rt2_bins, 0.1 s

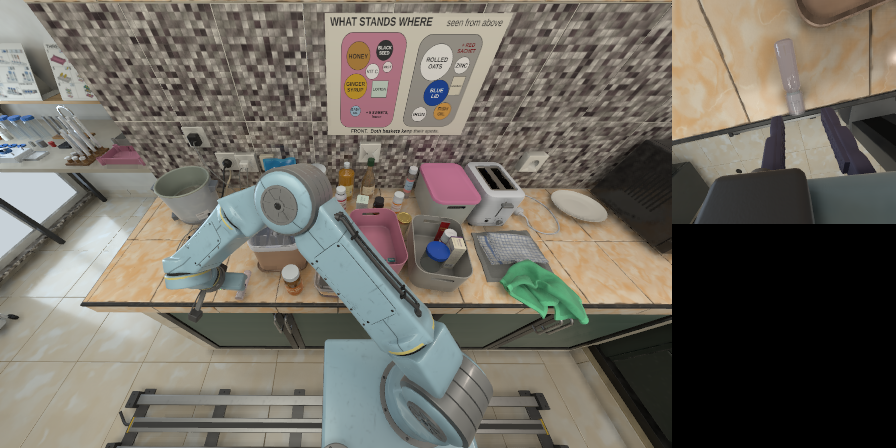R 321 504 938, 27 -2 -96, -6 -100 0, 37. Base. Head 0 49. Camera 18 185 1557, 66 0 -75, 0 -100 0

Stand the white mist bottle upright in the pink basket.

0 131 128 126 126 115 128 123 128 128 128 128 128
